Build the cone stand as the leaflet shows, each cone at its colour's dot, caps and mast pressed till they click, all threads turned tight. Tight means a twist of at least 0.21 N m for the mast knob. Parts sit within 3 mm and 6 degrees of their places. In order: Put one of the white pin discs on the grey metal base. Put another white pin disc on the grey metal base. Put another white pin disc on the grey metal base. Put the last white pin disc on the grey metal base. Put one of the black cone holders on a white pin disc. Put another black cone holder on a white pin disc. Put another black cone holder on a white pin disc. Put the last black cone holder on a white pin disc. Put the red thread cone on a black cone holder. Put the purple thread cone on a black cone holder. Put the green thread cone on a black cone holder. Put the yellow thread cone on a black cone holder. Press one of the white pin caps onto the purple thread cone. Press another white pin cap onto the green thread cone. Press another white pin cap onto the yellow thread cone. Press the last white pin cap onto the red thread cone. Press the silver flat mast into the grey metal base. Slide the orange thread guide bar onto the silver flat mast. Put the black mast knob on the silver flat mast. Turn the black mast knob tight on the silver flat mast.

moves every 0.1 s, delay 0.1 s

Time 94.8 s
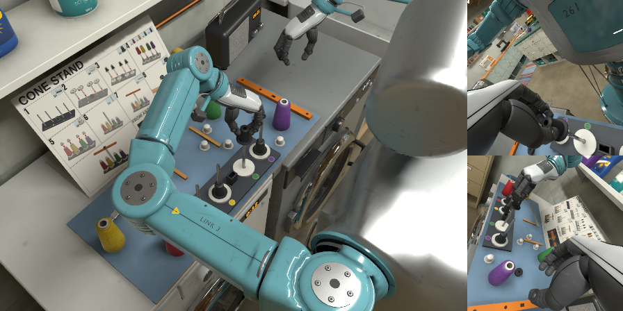C553 R540662454500600500404500471035t515522624i521571625m504572625e632624452 L505669398502600501402502480016t515468624i522438625m504437625e466631328

L499525500496500499500
L500529501493500499500
L500529503488501497500
L499526503484501496500
L499525504481500496500
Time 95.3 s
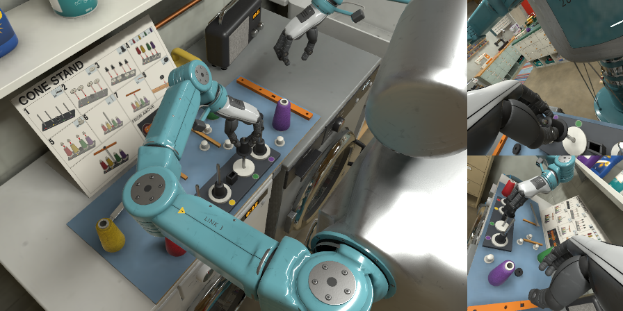C553 R540662454500600500404500471035t515522624i521571625m504572625e632624452 L505682398505599491402503480016t515468624i522438625m504437625e470638331

L500525503482500497500
L500525502488500498500
L500524501
L499520500
L500514499
